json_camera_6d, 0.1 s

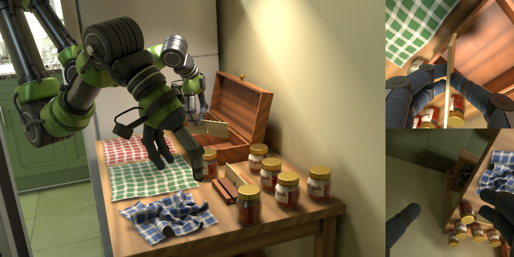R -22 65 669, 26 84 47, -67 -20 72, 72, tips 0 -45 145, 12 44 147, -12 44 147. L 19 -25 1229, 14 98 16, 59 -21 78, 0, tips 0 7 144, 12 -8 146, -12 -8 146. Base. Camera 522, -7 -94 -33
{"right": {"position": [-0.022, 0.065, 0.669], "rotation": [-0.701, 0.500, -0.509, -0.665, -0.201, 0.719], "gripper": 0.072, "thumb": [0.000, -0.045, 0.145], "index": [0.012, 0.044, 0.147], "middle": [-0.012, 0.044, 0.147]}, "left": {"position": [0.019, -0.025, 1.229], "rotation": [-0.792, 0.017, 0.611, 0.595, -0.209, 0.776], "gripper": 0.000, "thumb": [0.000, 0.007, 0.144], "index": [0.012, -0.008, 0.146], "middle": [-0.012, -0.008, 0.146]}, "base": [0.000, 0.000, 0.000]}

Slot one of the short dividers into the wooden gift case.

{"right": {"position": [-0.022, 0.065, 0.669], "rotation": [-0.701, 0.500, -0.509, -0.665, -0.200, 0.720], "gripper": 0.072, "thumb": [0.000, -0.045, 0.145], "index": [0.012, 0.045, 0.146], "middle": [-0.012, 0.045, 0.146]}, "left": {"position": [0.007, -0.041, 1.278], "rotation": [-0.877, 0.069, 0.476, 0.451, -0.229, 0.863], "gripper": 0.000, "thumb": [0.000, -0.018, 0.129], "index": [0.012, 0.013, 0.134], "middle": [-0.012, 0.015, 0.133]}, "base": [0.000, 0.000, 0.000]}
